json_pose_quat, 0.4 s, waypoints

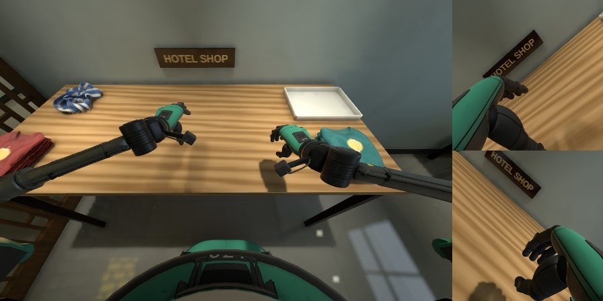R 429 -169 928, 36 8 -93, 91 19 37, 35, tips 15 22 124, 21 71 125, 4 72 125, -13 72 121, -27 75 110. L 505 149 944, 41 -5 -91, -90 13 -41, 96, tips 16 12 123, 21 -102 125, 4 -106 126, -13 -107 122, -28 -104 102. Base. Head 0 48. Camera 116 0 1322, 60 0 -80, 0 -100 0
{"right": {"position": [0.429, -0.169, 0.928], "rotation": [0.118, 0.618, 0.763, 0.149], "gripper": 0.035, "thumb": [0.015, 0.022, 0.124], "index": [0.021, 0.071, 0.125], "middle": [0.004, 0.072, 0.125], "ring": [-0.013, 0.072, 0.121], "little": [-0.027, 0.075, 0.110]}, "left": {"position": [0.505, 0.149, 0.944], "rotation": [0.142, -0.641, 0.738, -0.156], "gripper": 0.096, "thumb": [0.016, 0.012, 0.123], "index": [0.021, -0.102, 0.125], "middle": [0.004, -0.106, 0.126], "ring": [-0.013, -0.107, 0.122], "little": [-0.028, -0.104, 0.102]}, "base": [0.000, 0.000, 0.000], "head": [0.001, 0.839]}

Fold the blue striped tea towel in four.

{"right": {"position": [0.429, -0.168, 0.928], "rotation": [0.117, 0.619, 0.762, 0.149]}, "left": {"thumb": [0.015, 0.012, 0.123], "index": [0.021, -0.105, 0.125], "ring": [-0.012, -0.107, 0.121], "little": [-0.028, -0.104, 0.103]}, "base": [0.011, 0.121, -0.002]}
